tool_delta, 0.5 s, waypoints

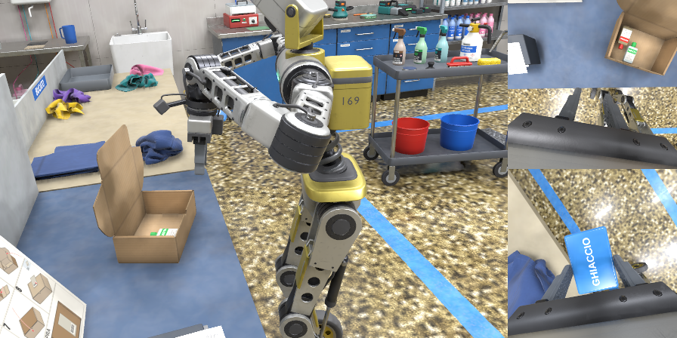R -173 557 1732, 4 95 29, 99 0 -13, 75. L -137 406 903, -12 99 0, -1 0 100, 41. Base. Camera 703, -2 42 91, 100 5 0

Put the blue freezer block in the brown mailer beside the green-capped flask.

R329490442517500444495 L500500500 B500500500
